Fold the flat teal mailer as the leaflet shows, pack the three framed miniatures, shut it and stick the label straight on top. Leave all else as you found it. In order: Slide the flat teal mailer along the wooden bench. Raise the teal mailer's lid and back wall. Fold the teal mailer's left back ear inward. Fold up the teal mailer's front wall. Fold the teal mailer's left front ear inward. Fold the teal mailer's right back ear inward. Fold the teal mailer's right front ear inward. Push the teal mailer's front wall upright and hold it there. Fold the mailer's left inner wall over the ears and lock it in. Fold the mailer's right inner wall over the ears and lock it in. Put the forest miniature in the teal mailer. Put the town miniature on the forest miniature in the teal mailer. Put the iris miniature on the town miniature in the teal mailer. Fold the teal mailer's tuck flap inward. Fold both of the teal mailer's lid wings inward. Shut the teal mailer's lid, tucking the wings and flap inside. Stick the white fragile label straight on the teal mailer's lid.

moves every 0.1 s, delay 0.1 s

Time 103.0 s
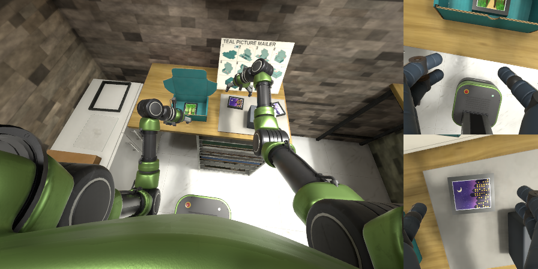C563 R551676407509596526597497478117t500432645i512566647m488567646e557629302 L467672353501594534600500496072t500545645i512456646m488457646e443657257

R502552498
R502553498
R501545497
R500533497
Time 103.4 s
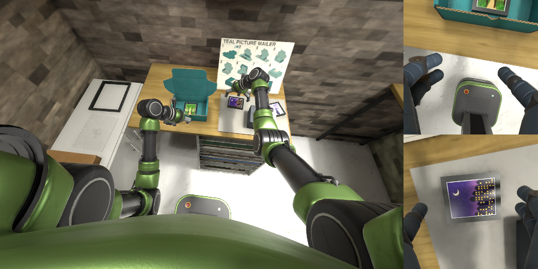C563 R551692407509596526597497478116t500433645i512566647m488567646e557628303 L467672353501594534600500496072t500545645i512456646m488457646e443657257

R500519498
hold
hold
Rt500505500i500496500m500495500
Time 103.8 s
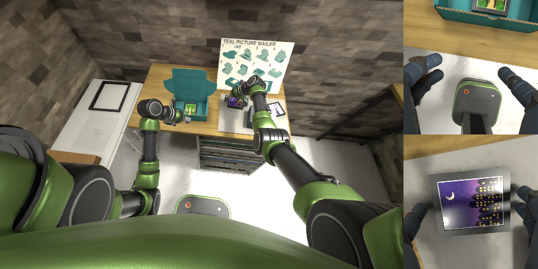C563 R551699407509596526597497478116t500433645i512566647m488567646e557628303 L467672353501594534600500496072t500545645i512456646m488457646e443657257

R500499499t500513500i500488500m500487500
Rt500513500
Rt500513500i500489500m500488500
Rt500501500i500501500m500499500
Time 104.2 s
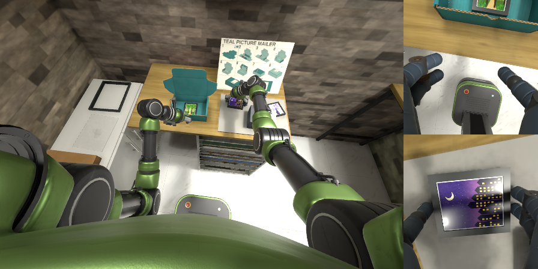C563 R552699407509596526597497478097t500443645i512557647m488557646e557628303 L467672353501594534600500496072t500545645i512456646m488457646e443657257

Rt500506501i500497501m500495501
Rt500512501i500492501m500491501
Rt500515501i500488501m500487501
R500497498
R500484498t500515501i500488501m500486501
R500469499t500515500
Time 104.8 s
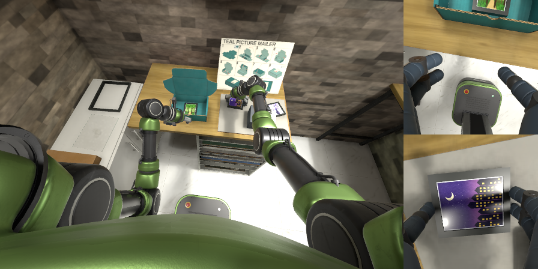C563 R551699407509596526597497478094t500445645i512556647m488557646e557628303 L467672353501594534600500496072t500545645i512456646m488457646e443657257

R500456499
R500452498
R500450498
R500453499
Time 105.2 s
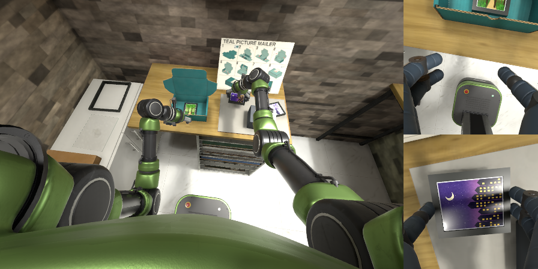C563 R551685407509596526598497478094t500446645i512556647m488557646e557630302 L467672353501594534600500496072t500545645i512456646m488457646e443657257

R500466499
R500481499
hold
hold
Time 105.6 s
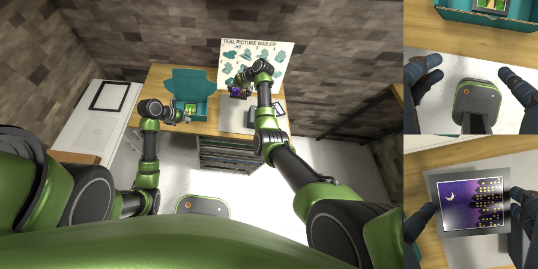C563 R552675407509596526597497478094t500446645i512556647m488557646e557629302 L467672353501594534600500496072t500545645i512456646m488457646e443657257

hold
R490480505501499500500
R480461512501498500500
R472444517501497500500
R469439517501497500500
